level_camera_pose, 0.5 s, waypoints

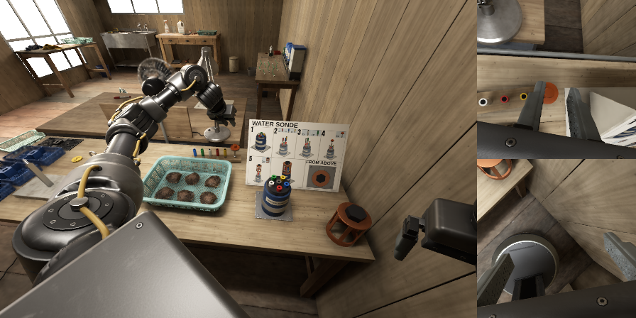R 302 274 78, 30 95 0, 78 -25 -57, 110. L -40 401 715, 30 81 50, 93 -14 -33, 27. Head 40 41. Camera 633, 0 65 76, 100 0 0
R575568270530595500578475443110 L490600429530581550593486467027 E500500

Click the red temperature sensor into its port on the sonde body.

L473627431502592539600500495027
